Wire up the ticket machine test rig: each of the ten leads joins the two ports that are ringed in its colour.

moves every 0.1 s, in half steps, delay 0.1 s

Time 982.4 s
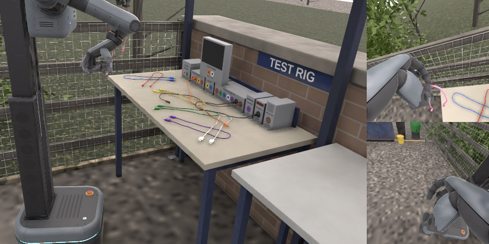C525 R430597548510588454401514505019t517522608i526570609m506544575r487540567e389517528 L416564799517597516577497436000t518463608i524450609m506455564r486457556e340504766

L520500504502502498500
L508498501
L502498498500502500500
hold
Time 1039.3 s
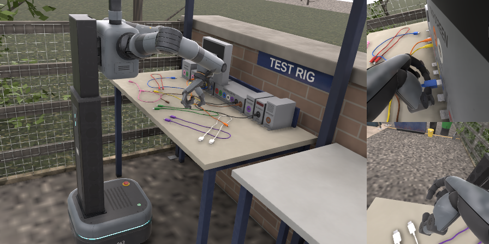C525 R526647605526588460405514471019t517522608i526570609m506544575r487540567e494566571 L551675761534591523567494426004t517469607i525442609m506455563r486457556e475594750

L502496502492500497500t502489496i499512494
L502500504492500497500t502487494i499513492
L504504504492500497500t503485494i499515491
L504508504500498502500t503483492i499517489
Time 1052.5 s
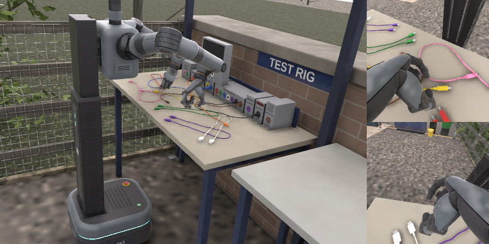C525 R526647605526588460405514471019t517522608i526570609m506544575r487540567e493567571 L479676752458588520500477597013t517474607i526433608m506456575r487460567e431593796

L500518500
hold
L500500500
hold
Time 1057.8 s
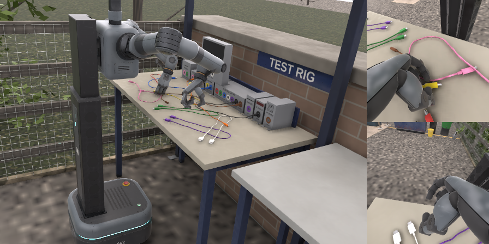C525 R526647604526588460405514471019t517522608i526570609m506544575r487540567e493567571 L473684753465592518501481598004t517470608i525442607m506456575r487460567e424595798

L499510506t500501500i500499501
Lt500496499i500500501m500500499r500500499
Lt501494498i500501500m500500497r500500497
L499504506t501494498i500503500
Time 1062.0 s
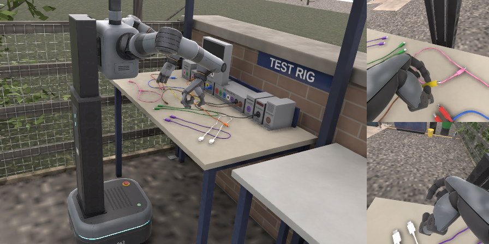C525 R526647605526588460405514471019t517522608i526570609m506544575r487540567e493567571 L479665754472591530531479593000t517466608i525445609m506455563r486457556e432587796

L546482505504556500500
L548486505504556500500
L550488505504556500500
L552492506504554498500
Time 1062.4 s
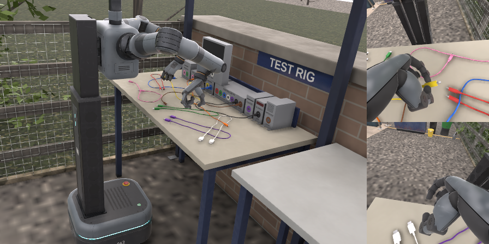C525 R526647605526588460405514471019t517522608i526570609m506544575r487540567e493567571 L488662756485591539563478575000t517466608i525445609m506455563r486457556e443587791

L552494506504554498500
L551496508504556498500
L553498510504556496500
L553500510502556496500
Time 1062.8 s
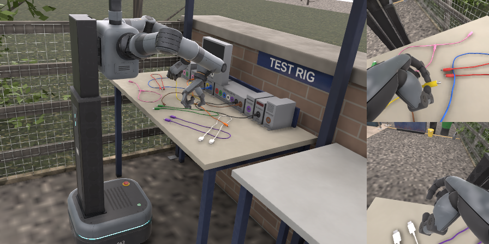C525 R526647605526588460405514471019t517522608i526570609m506544575r487540567e493567571 L501660758504590544588476542000t517466608i525445609m506455563r486457556e453585784

L553502510502554498500
L553506510502554498500e523486476
L553508510502556496500e516484482
L553508512502556496500e514490485
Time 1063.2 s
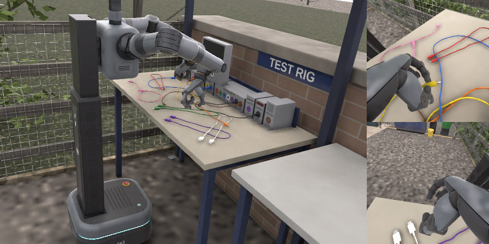C525 R526647605526588460405514471019t517522608i526570609m506544575r487540567e493567571 L515661760525589538596474497000t517466608i525445609m506455563r486457556e460582777

L553510512502554496500e509492489
L551516512500554496500
L551520514500556496500
L551524516500556496500
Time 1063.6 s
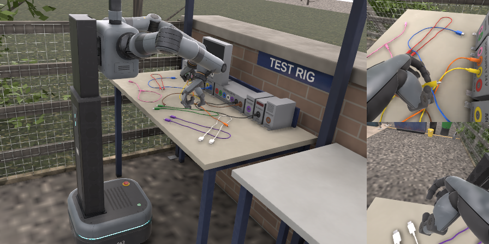C525 R526647605526588460405514471019t517522608i526570609m506544575r487540567e494567571 L527664762541588525586472457000t517466608i525445609m506455563r486457556e461581775

L549530515500552496500
L543538515500542496500
L535542514498530498500
L523538511498516498500
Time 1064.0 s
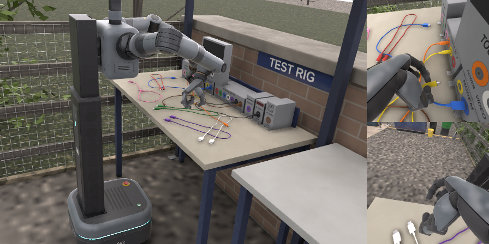C525 R526647605526588460405514471019t517522608i526570609m506544575r487540567e494566571 L538672765549587509565470430000t517466608i525445609m506455563r486457556e462584775

L513528507500506498500
L506514503
hold
hold
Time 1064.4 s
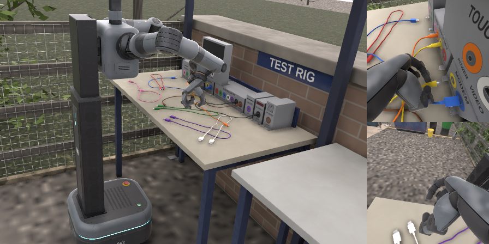C525 R526647605526588460405514471019t517522608i526570609m506544575r487540567e494566571 L541677766550586506561470427000t517466608i525445609m506455563r486457556e463587774

hold
hold
hold
L506502505500498500500
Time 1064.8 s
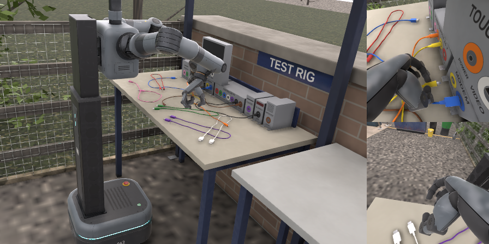C525 R526647605526588460405514471019t517522608i526570609m506544575r487540567e494566571 L541677766550586506561470427000t517466608i525445609m506455563r486457556e463587774

L513504507
L515504508500496502500
L515502508
L513500507
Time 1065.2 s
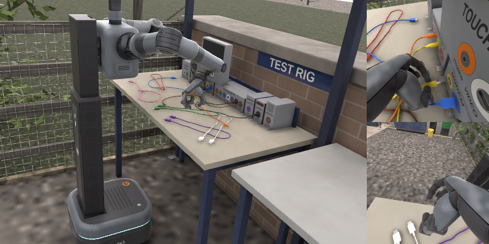C525 R526647605526588460405514471019t517522608i526570609m506544575r487540567e494566571 L543677768549587507563470429000t517466608i525445609m506455563r486457556e464589772

L511500507
L509504507
L508506505
L506506503
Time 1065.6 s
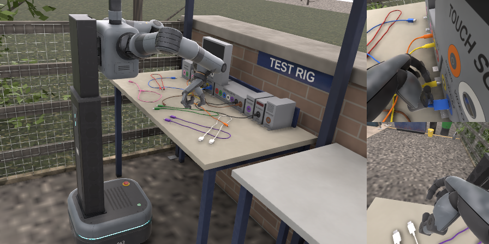C525 R526647605526588460405514471019t517522608i526570609m506544575r487540567e494566571 L545678770549587507563470429000t516465607i525445609m506455563r486457556e465590771

L506506503
L506504503500498500500
L506502503
L506496501
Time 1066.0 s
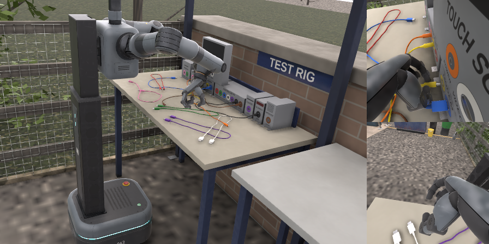C525 R526647605526588460405514471019t517522608i526570609m506544575r487540567e494566571 L546679770549587507564470429000t514464607i525445609m506455563r486457556e465590771

L506494501
L506492499
L506492501
hold
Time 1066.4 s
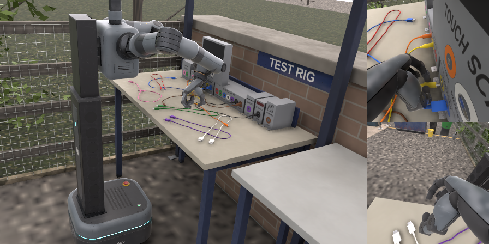C525 R526647605526588460405514471019t517522608i526570609m506544575r487540567e494567571 L546678770549587507564470429000t514464607i525445609m506455563r486457556e465590771

L504498504
L506502505
L506504503
L506504499
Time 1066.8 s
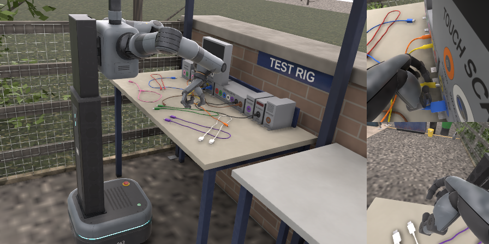C525 R526647605526588460405514471019t517522608i526570609m506544575r487540567e494566571 L546678771549587507563470429000t513464607i525445609m506455563r486457556e465590771

L508502497
L508500499500500500500
hold
Lt507490496i499511493
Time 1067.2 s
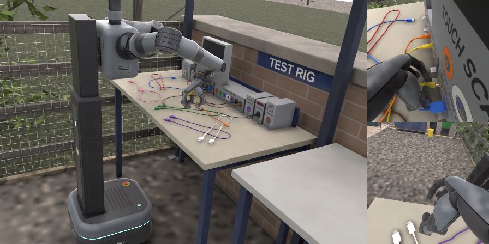C525 R525647605526588460405514471019t517522608i526570609m506544575r487540567e494566571 L547678771550587507563470429000t513464607i525445609m506455563r486457556e465590770

hold
L506500501
hold
hold
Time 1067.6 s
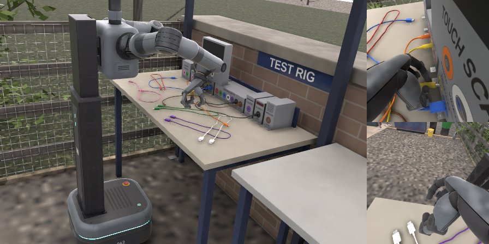C525 R526647605526588460405514471019t517522608i526570609m506544575r487540567e494566571 L547678771550586507563470429000t514463607i525445610m506455563r486457556e465590771

hold
hold
hold
L502500496
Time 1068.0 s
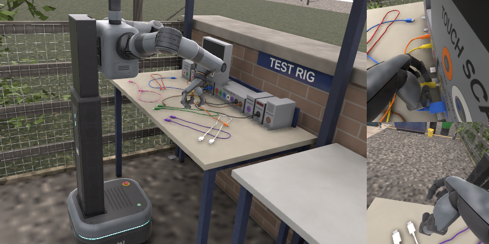C525 R526647605526588460405514471019t517522608i526570609m506544575r487540567e494566571 L547678771550587507563470429000t514463607i525445610m506455563r486457556e465590770

L497500494
L493498491
L493498491
L493498493
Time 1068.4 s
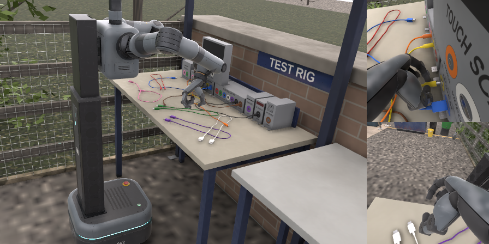C525 R526647605525588460405514471019t517522608i526570609m506544575r487540567e494566571 L546678770550587507563470429000t516464608i525444610m506455563r486457556e465590771

L492500497
hold
hold
hold
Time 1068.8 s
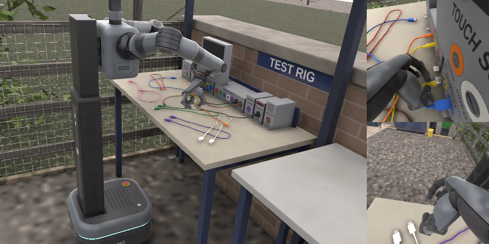C525 R526647605525588460405514471019t517522608i526570609m506544575r487540567e494566571 L545678769549587507563470429000t517464608i525444610m506455563r486457556e465589772

R500500500
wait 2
L502502500
L504506502500502500500
L504506502
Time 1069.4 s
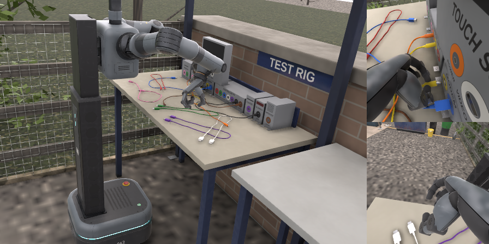C525 R526647605526588460405514471019t517522608i526570609m506544575r487540567e494567571 L545678769549587507563470429000t517464608i525444610m506455563r486457556e465590771

L504504504
L504504504500500498500
L506506505
L506506505
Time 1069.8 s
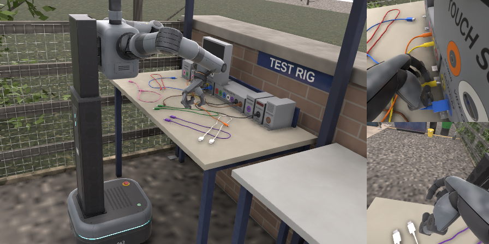C525 R526647605526588460405514471019t517522608i526570609m506544575r487540567e494567571 L546679770550586507563470428000t517464608i525444610m506455563r486457556e465591771

L506504503
hold
L504500500
L504496500
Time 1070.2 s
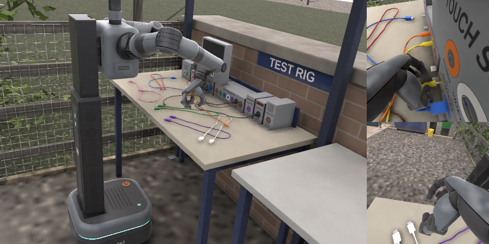C525 R526647605526588460405514471019t517522608i526570609m506544575r487540567e494567571 L546680771550586507563469428000t516464608i525444610m506455563r486457556e465591771

L504492498
L506490499
L506492499
L506494501
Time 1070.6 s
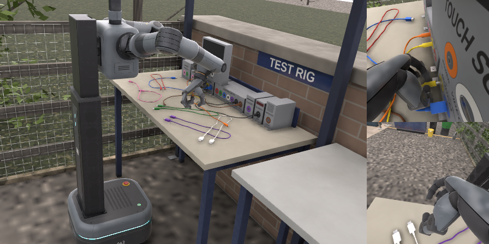C525 R526647605526588460405514471019t517522608i526570609m506544575r487540567e494567571 L546679771550586507563470428000t516464608i525444610m506455563r486457556e465591771

L504498502
L506502503
L506506501
L508504499
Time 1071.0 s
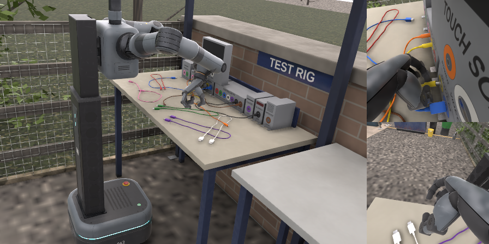C525 R526647605526588460405514471019t517522608i526570609m506544575r487540567e494567571 L547679771550586507563469428000t516464608i525444610m506455563r486457556e465591771

hold
L508500499
hold
L508500501
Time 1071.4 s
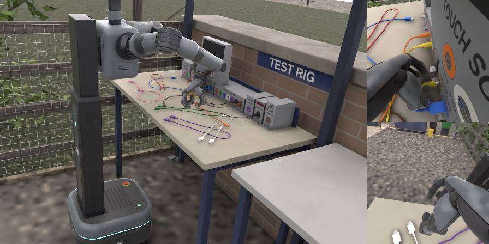C525 R526647605526588460405514471019t517522608i526570609m506544575r487540567e494567571 L547679771550586507563469428000t515464608i525444610m506455563r486457556e465591770

hold
hold
L502500496
L497500494
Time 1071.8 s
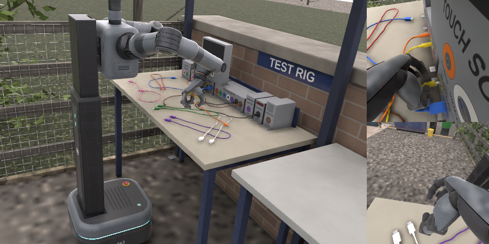C525 R526647605526588460405514471019t517522608i526570609m506544575r487540567e494567571 L547679771550586507563469428000t515464608i525444610m506455563r486457556e465591770

L497500494
L501500494
L502498496
L504498496
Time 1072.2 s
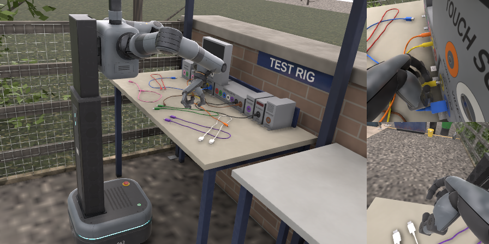C525 R526647605526588460405514471019t517522608i526570609m506544575r487540567e494567571 L546679770550586507563469428000t516464608i525444610m506455563r486457556e465591771

L506498499
L504496500
L506496499
L508496497
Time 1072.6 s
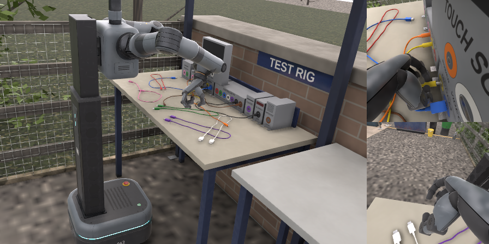C525 R526647605526588460405514471019t517522608i526570609m506544575r487540567e494567571 L546679770550586507563469428000t516464608i525444610m506455563r486457556e465591771

L509502495
L509506495
L508508499
L508504501
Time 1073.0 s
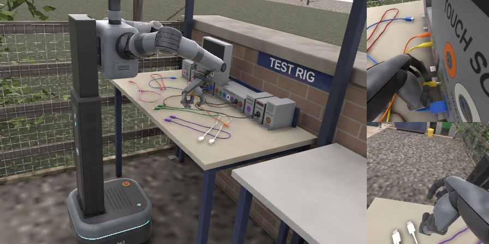C525 R525647605526588460405514471019t517522608i526570609m506544575r487540567e494567571 L547679771550586507562469428000t515463608i525444610m506455563r486457556e465591770

L508500501
L508496499
hold
hold
